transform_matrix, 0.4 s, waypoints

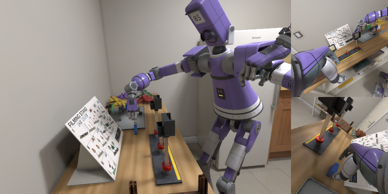R 512 -248 888, 0 -1 -100, 41 91 -1, 34, tips 15 13 125, 15 81 126, 6 43 74, -10 40 66. L 259 294 1163, -13 -22 -97, -86 50 0, 29, tips 15 -16 124, 15 -78 125, 7 -43 74, -10 -40 66. Base. Camera 858 626 1283, -43 -87 -25, -89 46 -6
right matrix: -0.913 0.407 -0.001 0.512 0.407 0.913 -0.007 -0.248 -0.002 -0.007 -1.000 0.888; gripper: 0.034; thumb: 0.015 0.013 0.125; index: 0.015 0.081 0.126; middle: 0.006 0.043 0.074; ring: -0.010 0.040 0.066
left matrix: -0.488 -0.863 -0.128 0.259 -0.835 0.505 -0.217 0.294 0.252 0.001 -0.968 1.163; gripper: 0.029; thumb: 0.015 -0.016 0.124; index: 0.015 -0.078 0.125; middle: 0.007 -0.043 0.074; ring: -0.010 -0.040 0.066
base: 0.000 0.000 0.000

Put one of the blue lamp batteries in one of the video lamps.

right matrix: -0.905 0.425 0.000 0.513 0.425 0.905 0.003 -0.247 0.001 0.003 -1.000 0.859; gripper: 0.035; ring: -0.010 0.040 0.065
left matrix: -0.489 -0.863 -0.127 0.259 -0.836 0.505 -0.217 0.294 0.251 0.000 -0.968 1.163; thumb: 0.014 -0.015 0.124; ring: -0.010 -0.040 0.065
